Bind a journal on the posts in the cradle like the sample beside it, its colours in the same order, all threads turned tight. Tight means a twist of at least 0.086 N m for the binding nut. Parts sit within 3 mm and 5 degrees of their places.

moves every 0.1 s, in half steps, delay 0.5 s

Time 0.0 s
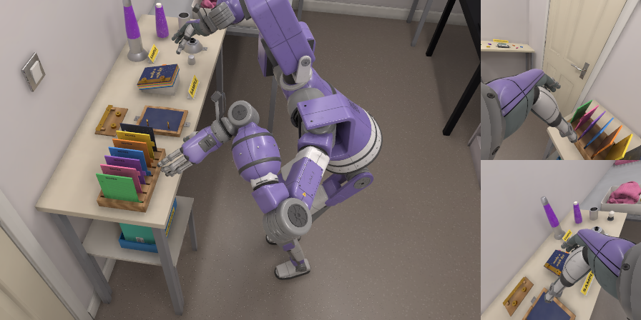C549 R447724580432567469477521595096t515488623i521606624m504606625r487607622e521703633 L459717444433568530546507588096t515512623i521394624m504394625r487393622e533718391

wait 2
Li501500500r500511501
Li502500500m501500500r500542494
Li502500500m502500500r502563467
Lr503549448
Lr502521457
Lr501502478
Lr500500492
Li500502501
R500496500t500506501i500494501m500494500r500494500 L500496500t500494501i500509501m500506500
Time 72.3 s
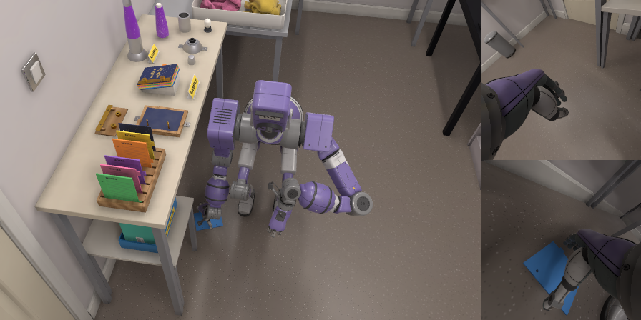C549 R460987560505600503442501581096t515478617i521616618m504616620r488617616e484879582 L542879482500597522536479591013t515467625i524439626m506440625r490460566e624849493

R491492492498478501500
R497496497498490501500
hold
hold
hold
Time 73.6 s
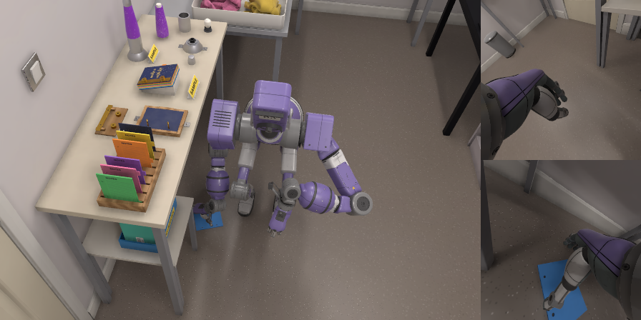C549 R454982555500600500412500548096t515478617i521616618m504616620r488617616e480876590 L542879482500597522536479591013t515467625i524439626m506440625r490460566e624849493

Rt500501501i499499501m499493501r500498500
Rt500504503i497495503m499464498r499477504
Rt500508505i496492504m500442481r500440490
Rt500510505i496491504m502443463r502431461
Rt500507503m503466458r503455451
Rr502485464
hold
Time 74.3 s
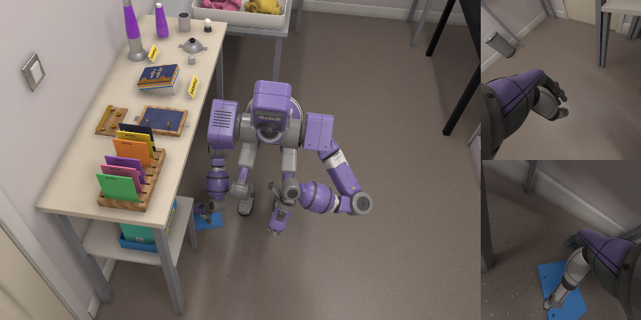C549 R454982555500600500412500548096t515479618i519614620m504602621r487609618e480876590 L542879482500597522536479591013t515467625i524439626m506440625r490460566e624849493

Rr500499494
hold
hold
hold
B492500500
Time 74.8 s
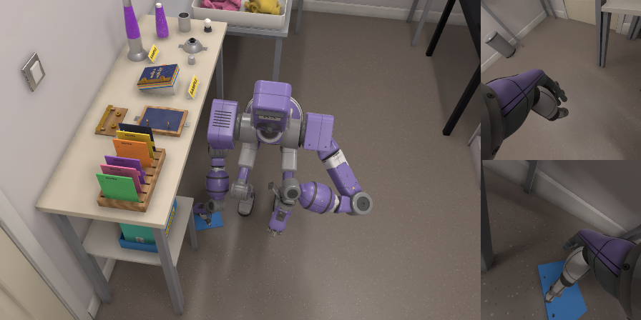C549 R454982555500600500412500548072t515488623i515606624m506544575r490540569e480876590 L542879482500597522536479591013t515467625i524439626m506440625r490460566e624849493

B477500500
B461500500
B453500501
B454500501
B466500500
B483500500
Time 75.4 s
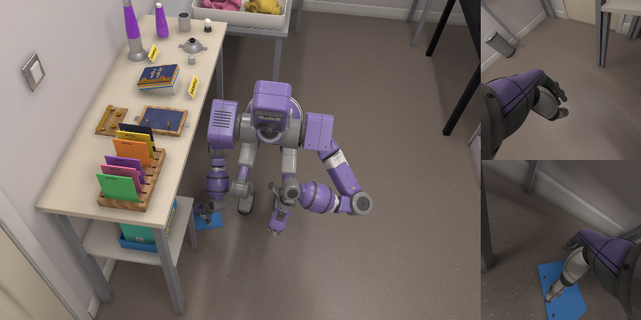C549 R454982557500600500412500548072t515488623i515606624m506544574r490540566e480876594 L542879484500597523536479591013t515467625i524439626m506440625r490460566e624849497

hold
hold
hold
hold
hold
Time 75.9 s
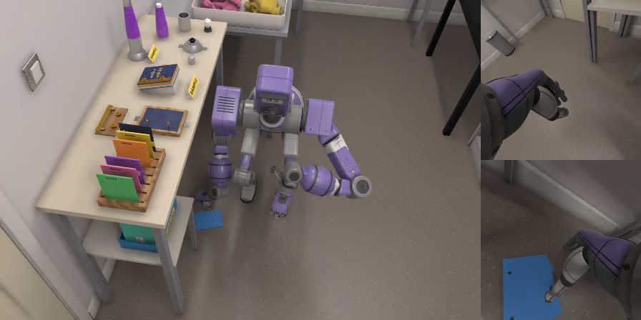C549 R458982578500600500412500548072t515488623i515606624m506544574r490540566e483876613 L545878505499598522536480591013t515467625i524439626m506440625r490460566e627849516

hold
hold
hold
hold
hold
hold
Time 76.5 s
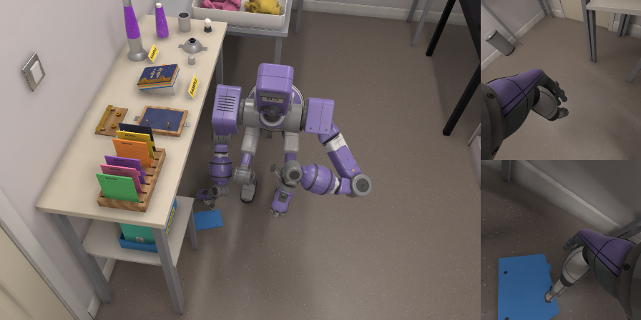C549 R458982577500600500412500548072t515488623i515606624m506544574r490540566e483876612 L545879505500597522536479591013t515467625i524439626m506440625r490460566e627849515

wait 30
R500502500500498500500t500505501i499489502
R498504501500494500500t500510501i499484500
R496506501500488500500t500511501i500485496
R496510501500484500500t500511499i500488489
R497512503500482500500t500510493i501488484
R497512503500482500500t500512486i501489488
R495512504500482500500t501511484i502490494
R494512502500482500500t501511489i501493499
R494512502500482500500t501511495
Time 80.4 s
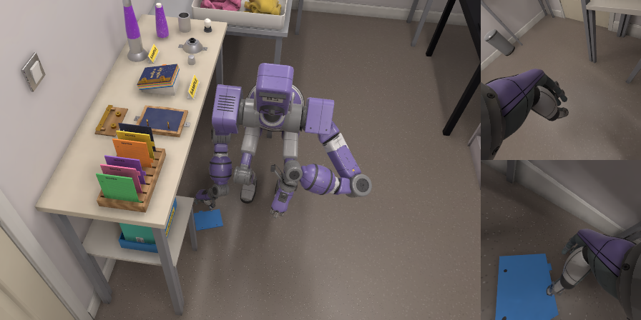C549 R457983578500600500409500541049t515501624i515585620m506544574r490540566e482875612 L545879505499597522536479591013t515467625i524439626m506440625r490460566e627849516

R496512501500482500500t499501499i500498499
R494512502500482500500t500500499i500499500
R495512504500482500500t501502499
R495510504500482500500
R495512504500482500500t501504500
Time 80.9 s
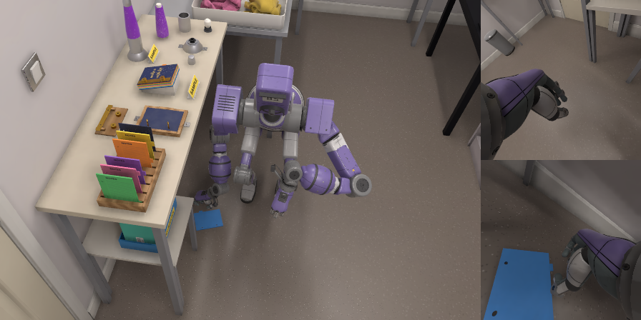C549 R456986578500600500403500525022t516520607i517570608m506544574r490540566e480875612 L545879505499597522536479591013t515467625i524439626m506440625r490460566e627849516

R496512501500482500500t500501500i501498499
R496512501499482498500t500501500i500500499
R495512504500480500500i500501500
R495512504500482500500
R494512502500482500500
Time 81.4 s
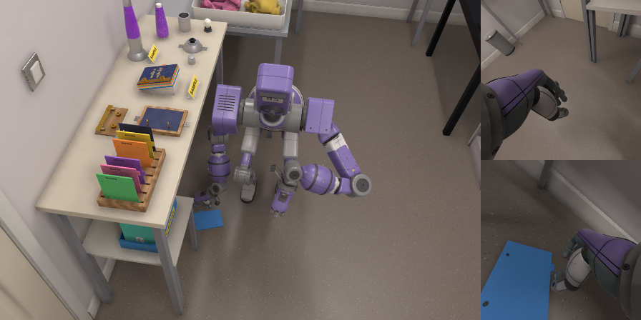C549 R454989579500600500400500509018t517523606i517569608m506544574r490540566e478875611 L545879505499597522536479591013t515467625i524439626m506440625r490460566e627849516

R494512502500482500500
R496512501500482500500
R497510503500484500500
R498508501500488500500
R498504501500492500500
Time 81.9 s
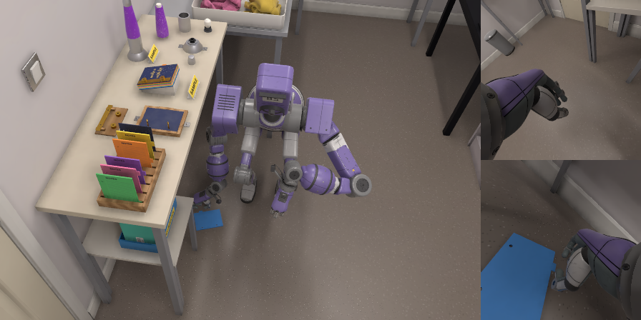C549 R453993580500600500400500492017t517524606i517570608m506544574r490540566e477876609 L545879505499597522536479591013t515467625i524439626m506440625r490460566e627849516

hold
hold
R500500500
hold
hold
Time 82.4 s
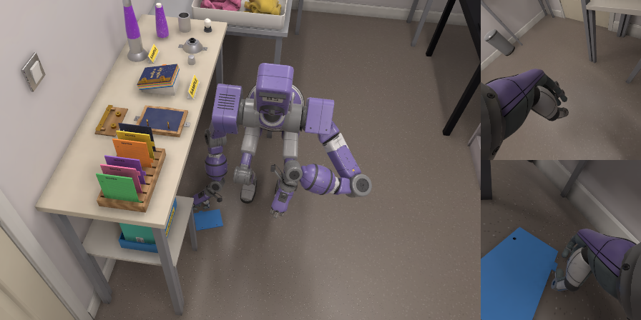C549 R452995580500600500402500479017t517524606i517570608m506544574r490540566e476876607 L545879505500597522536479591013t515467625i524439626m506440625r490460566e627849516

hold
hold
R499500498
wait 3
R502506499
R502512499498498501500
R502518499499498503500
R500520500
R500520500
